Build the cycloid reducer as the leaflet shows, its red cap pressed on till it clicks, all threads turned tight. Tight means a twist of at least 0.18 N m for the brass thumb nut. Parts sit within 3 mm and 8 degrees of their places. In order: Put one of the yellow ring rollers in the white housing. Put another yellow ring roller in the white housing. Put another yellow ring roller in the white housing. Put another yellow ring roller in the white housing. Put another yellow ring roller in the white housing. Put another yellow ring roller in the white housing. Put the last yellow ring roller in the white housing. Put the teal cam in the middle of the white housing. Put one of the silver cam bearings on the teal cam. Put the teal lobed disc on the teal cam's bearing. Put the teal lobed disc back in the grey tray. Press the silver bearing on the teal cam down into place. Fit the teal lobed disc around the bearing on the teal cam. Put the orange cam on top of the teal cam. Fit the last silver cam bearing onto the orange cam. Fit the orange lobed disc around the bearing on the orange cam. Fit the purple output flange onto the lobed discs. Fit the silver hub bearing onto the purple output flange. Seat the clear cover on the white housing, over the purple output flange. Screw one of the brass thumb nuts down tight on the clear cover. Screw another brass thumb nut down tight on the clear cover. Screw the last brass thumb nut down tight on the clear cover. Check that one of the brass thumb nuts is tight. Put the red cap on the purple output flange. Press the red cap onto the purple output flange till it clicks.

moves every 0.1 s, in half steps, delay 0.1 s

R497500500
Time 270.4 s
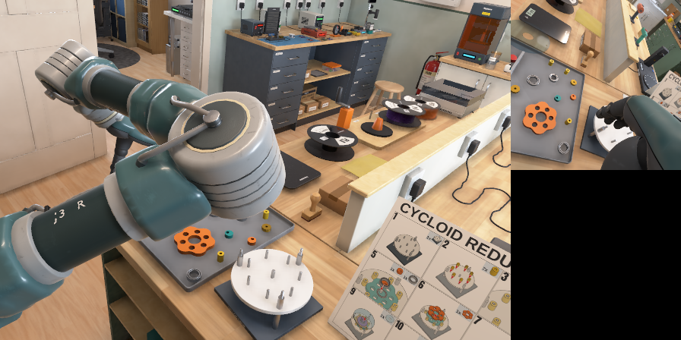C530 R460596400500600500588500548096t515488623i521606624m504606625r487607622l472604602e498545331

R497494500
R497482500e500484500
R496466502e500466500
R496454502e500456500
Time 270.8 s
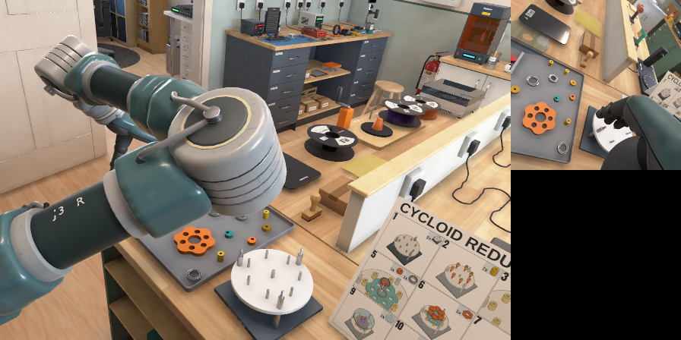C530 R460593400499600500588500548096t515488623i521606624m504606625r487607622l472604602e498544331

R496446502e500454497
R499448501e500456497
R499456501e501458499
R497458500e500458500
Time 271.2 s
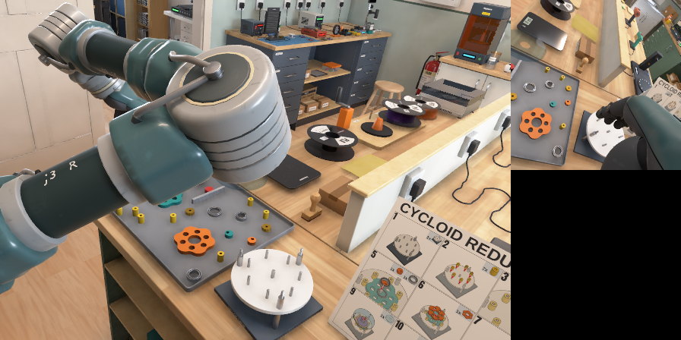C530 R460583400500600500588500548096t515488623i521606624m504606625r487607622l472604602e498534331

R496458502e500458500
R496458502e500460500
R496464502e501462501
R497474500e503468503
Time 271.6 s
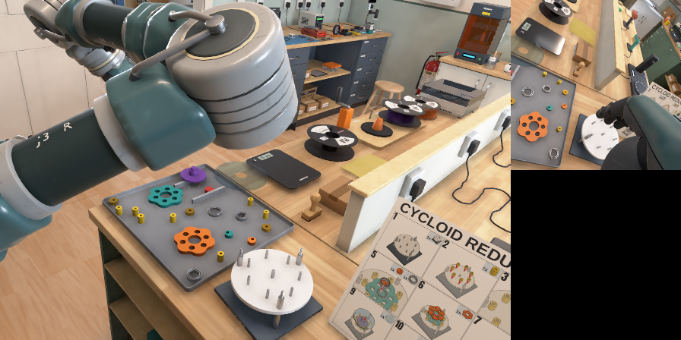C530 R460574400500600500588500548096t515488623i521606624m504606625r487607622l472604602e498525331

hold
hold
hold
hold
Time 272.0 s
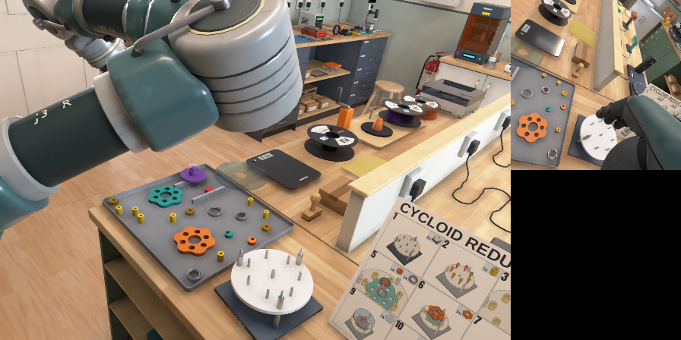C530 R460572400499600500588501548096t515488623i521606624m504606625r487607622l472604602e498521331

hold
B500501501
B502508506
B505520515
B509534524
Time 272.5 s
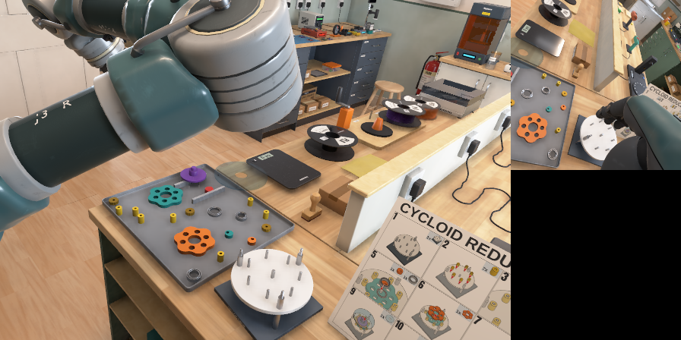C530 R459572400499600500588500548096t515488623i521606624m504606625r487607622l472604602e498521332

B511545533
B513554539
B514560544
B514563545
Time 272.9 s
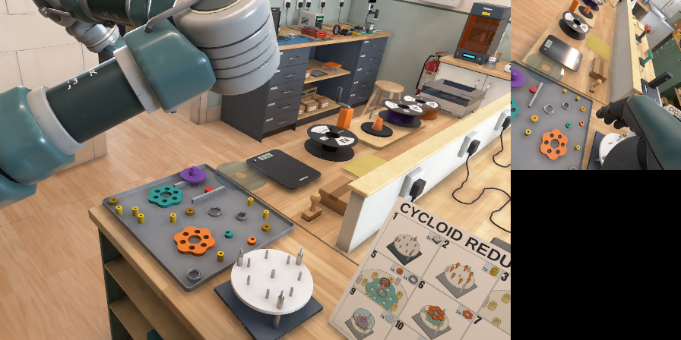C530 R449572424499600500583501556096t515488623i521606624m504606625r487607622l472604602e493521359

B514562545
B513559543
B512553539
B510544533
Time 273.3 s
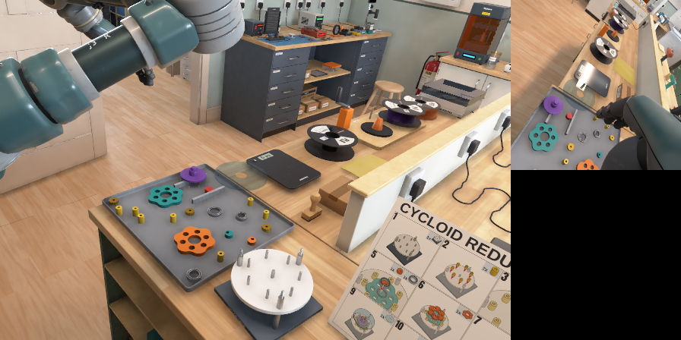C530 R430572456500600500575500566096t515488623i521606624m504606625r487607622l472604602e483521397

B508533525
B505521516
B502509507
hold
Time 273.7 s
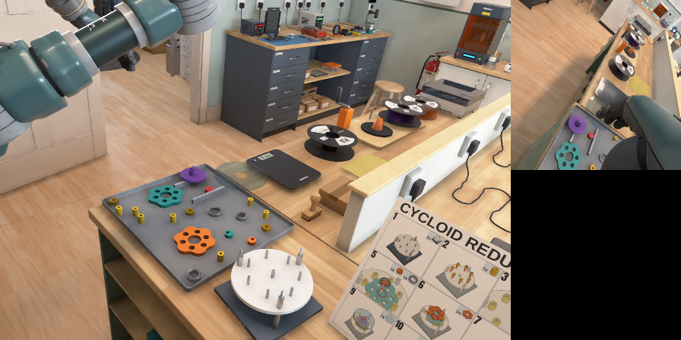C530 R416572474500600499570500571096t515488623i521606624m504606625r487607622l472604602e474521418

hold
hold
hold
hold
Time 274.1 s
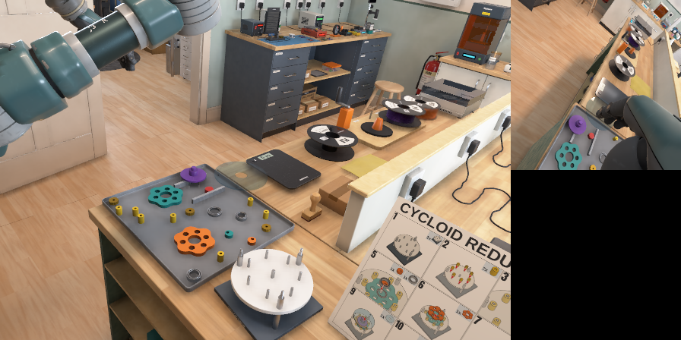C530 R417572472499600500570500572096t515488623i521606624m504606625r487607622l472604602e474521418

hold
hold
hold
E498501
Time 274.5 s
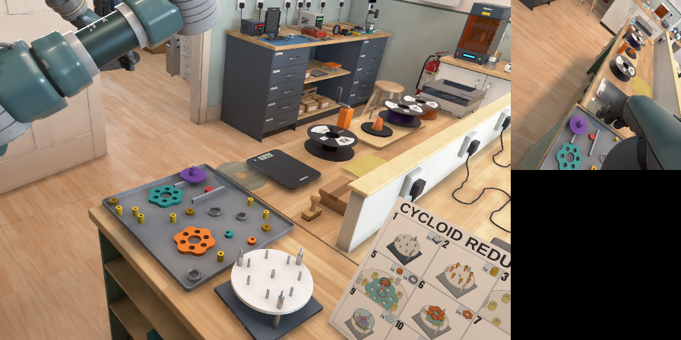C530 R416572473500600500570500572096t515488623i521606624m504606625r487607622l472604602e474521419

E482504
E453511
E418520
E389527
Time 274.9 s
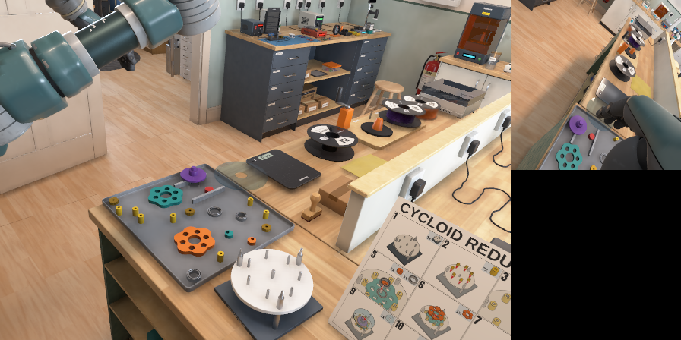C530 R416572473500600500570500572096t515488623i521606624m504606625r487607622l472604602e474521419

E375530
E380529
E403524
E439515
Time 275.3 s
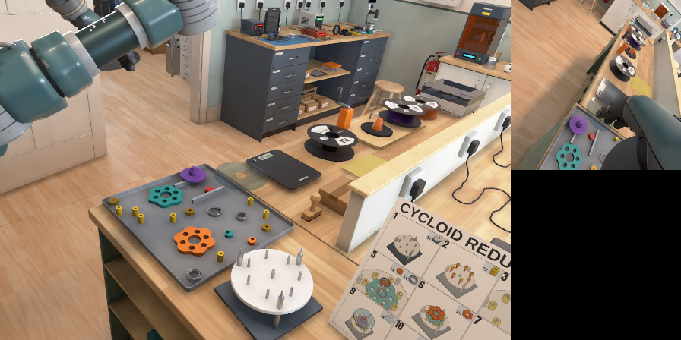C530 R416572473500600500570500572096t515488623i521606624m504606625r487607622l472604602e474521419

hold
hold
hold
hold
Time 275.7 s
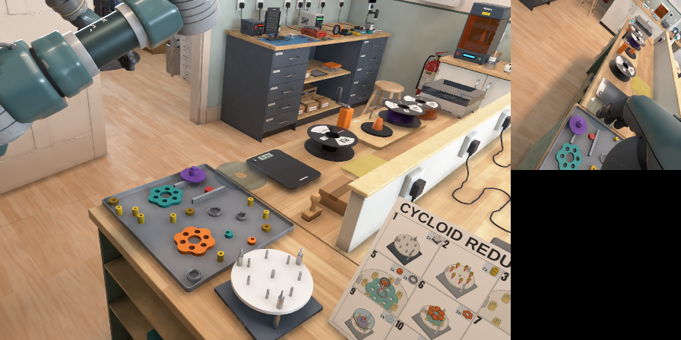C530 R416572473500600500570500572096t515488623i521606624m504606625r487607622l472604602e474521419

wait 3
Ri499500500m500493500r500499500
Ri497500500m500467494r500480501l501492504
Ri495500500m501445473r501448487l503463506
Ri495500500m502449457r502437457l507439486
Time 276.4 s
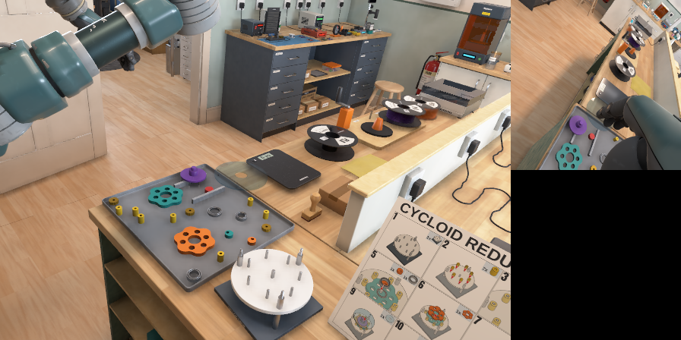C530 R416572473500600500570500572096t515488623i520606624m504595625r487602622l472603603e474521419

Rm502472461r502458447l506447460
Rm501491478r502486461l505473456
Rm500497491r501499487l501496474
Rm500500494r500500498l500500491
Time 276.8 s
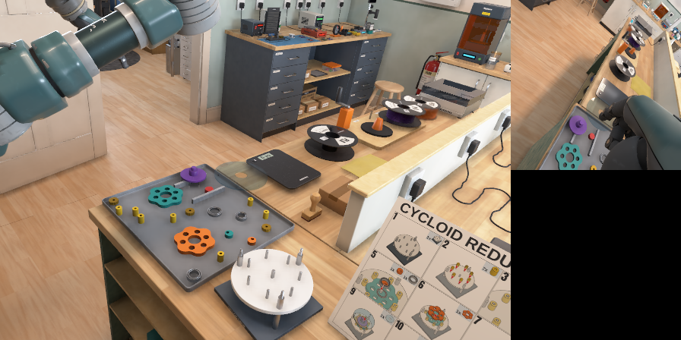C530 R416572473500600500570500572072t515488623i515605624m506544580r490540571l479538572e474521419

Rr500500498
Rr500501497l500500498
R502492499500502500500t500505502i500489502r500500497l500500496e501490490
R515478498500506500500t500511502i500483502e503472470
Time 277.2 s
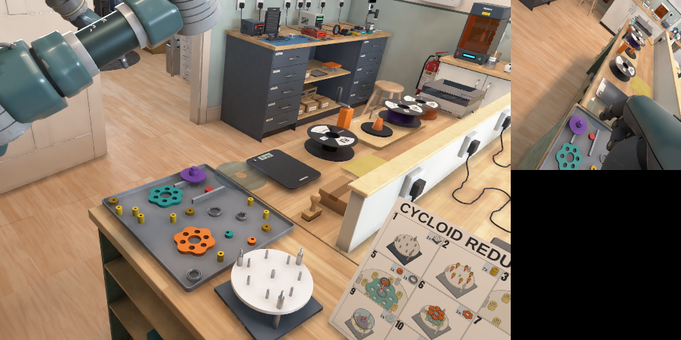C530 R416572473500600500570500572072t515488623i515605624m506544574r490540568l479539563e474521419

R539484495500512500500t500511501i500484501r500500499l500500498e510476457
R565516492500518500500t500512500i500489500e530506455
R586548490500524500500t500510500i500489500
R592564491500526500500t500511500i500488500
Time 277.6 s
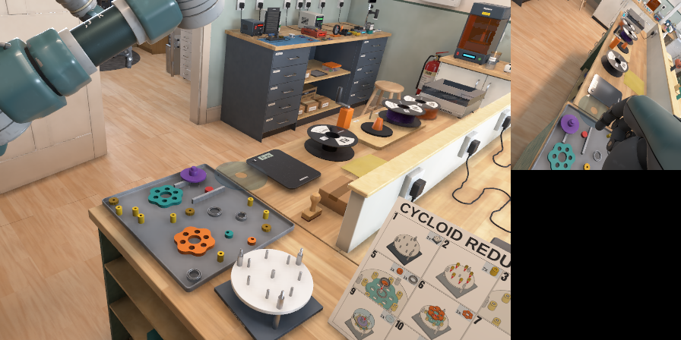C530 R424571472499600500575501566050t515500625i515587626m506544574r490540566l478539560e476518412

R588566490501526498500t500511500i500489500
R584564489499524498500t500510500i500488500
R584564489501524498500t500510500i500494500
R588564490501526498500t500509500i500494500
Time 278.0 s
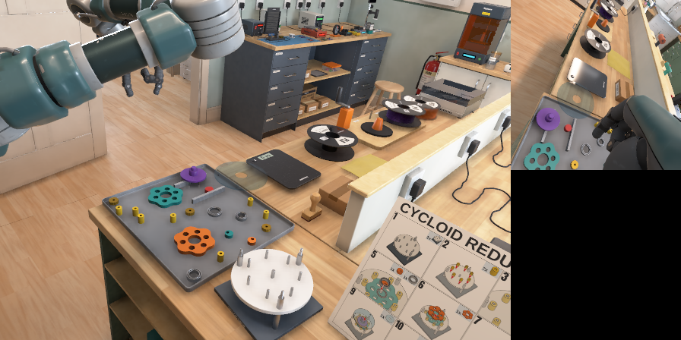C530 R444584470499600500586501551030t515513625i515573626m506544574r490540566l478539560e485527404

R589564488501526498500t500510500
R588564490500526500500t500509498i501487497m500500499r500500499l500500499
R586564490500524500500t500501500i500499500m500500501r499500500l501500500
R588564490501524498500t500504499i500497499m500500501r499500500
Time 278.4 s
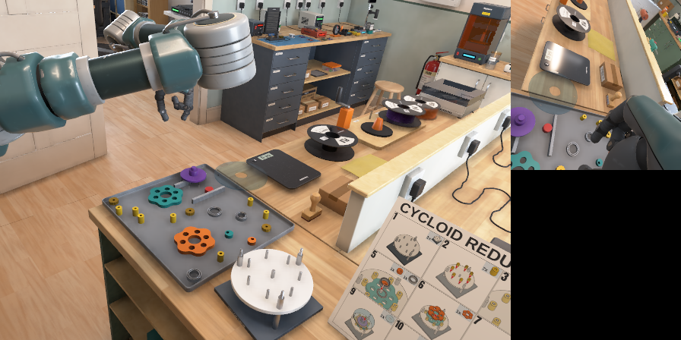C530 R463598469499600500594501535015t515525624i516566625m506544574r490540566l478539559e490537395

R588564490501526498500t500500501i499506501m500500501r500500501
R586564490501526498500
R586564490501524498500
R589564488501524498500
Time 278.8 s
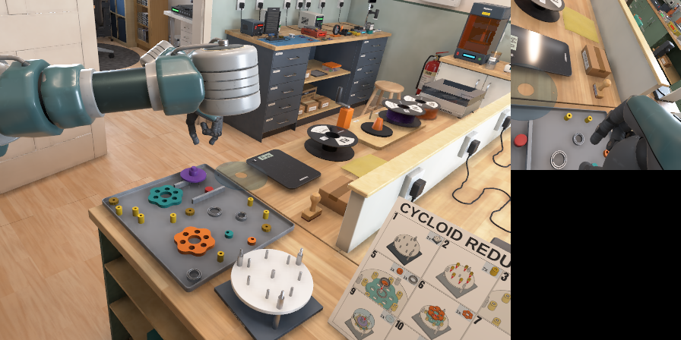C530 R482611467499600500599501517014t515526624i515566625m506544575r490540566l479539560e493545390

R589562488501526498500
R588562490501526498500
R586562490501526498500
R586564490500524500500
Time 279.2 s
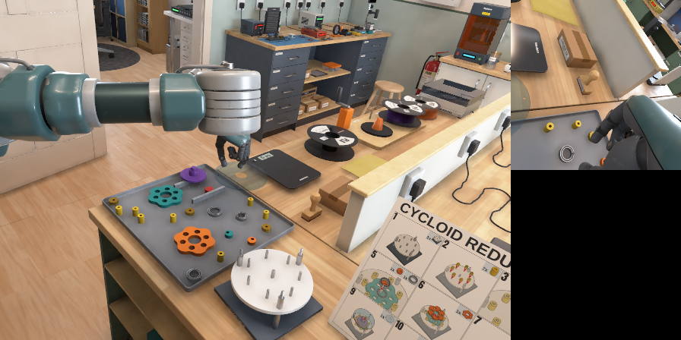C530 R501625465500600500600500499014t515526625i515567625m506544575r490540566l479539560e495553387

R586564492500524500500
R582564491501524498500
R567562492501520498500
R543558494501512498500
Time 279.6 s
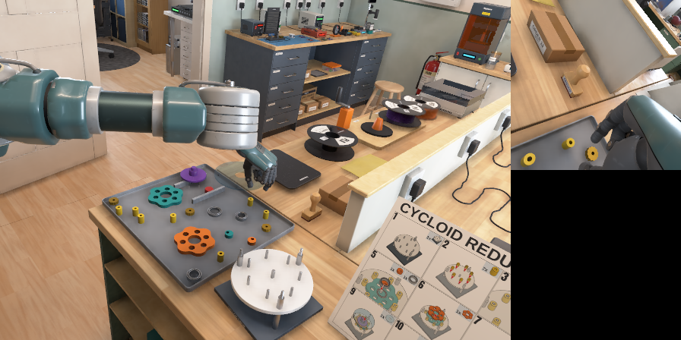C530 R519639463499600500598501481014t515526625i515567625m506544575r490540566l479539560e495560389

R521542498501506498500
hold
R498502501
hold
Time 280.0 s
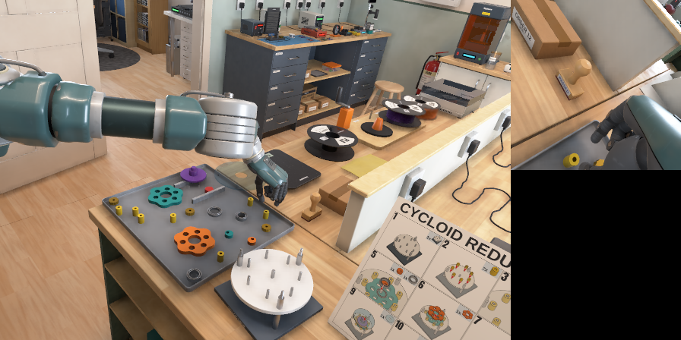C530 R526648462500600500597500475014t515526625i515567625m506544575r490540566l479539560e494565392

hold
hold
R496498499
R494496500
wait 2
